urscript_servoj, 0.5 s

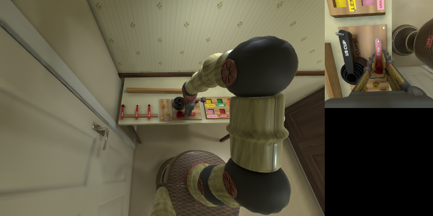R joints -13 4 38 112 -13 28 -71, 440 65 56, 0 -11 -99, -99 -10 1, 17. Torso joints 255. Camera 40 199 866, 46 4 -89, 10 -100 0
servoj([-0.2277, 0.0731, 0.6598, 1.9545, -0.2345, 0.4839, -1.2351])
rq_move(222)
set_torso([0.255])

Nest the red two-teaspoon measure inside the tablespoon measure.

servoj([-0.2285, 0.0736, 0.6610, 1.9547, -0.2361, 0.4824, -1.2326])
rq_move(200)
